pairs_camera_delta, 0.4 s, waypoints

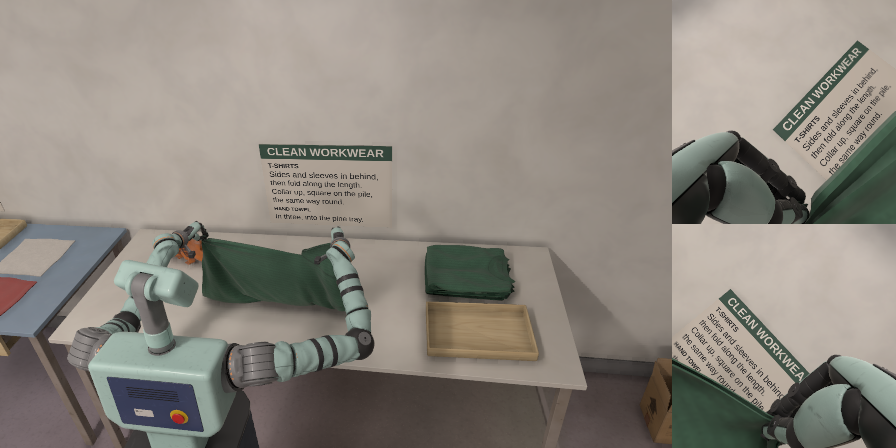R 4 61 1842, 4 31 95, -5 -95 31, 0, tips 14 35 105, 19 41 105, 3 37 105. L -492 42 1970, 30 30 91, -28 94 -22, 0, tips 12 -29 105, 18 -41 105, 3 -40 106. Base. Camera 1449, -6 -83 -55

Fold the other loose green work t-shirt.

R: position x=-13 y=+47 z=-7 rotation rx=-0.2 ry=-0.2 rz=+0.0 thumb thumb_x=+5 thumb_y=+40 thumb_z=-28 index index_x=-5 index_y=-29 index_z=-19 middle middle_x=+2 middle_y=-13 middle_z=-9 | L: position x=-13 y=+47 z=-6 rotation rx=-0.1 ry=+0.2 rz=-0.1 thumb thumb_x=+7 thumb_y=-43 thumb_z=-27 index index_x=-3 index_y=+26 index_z=-17 middle middle_x=+2 middle_y=+16 middle_z=-11 | base forward=+0 left=+0 turn_left=+0.0
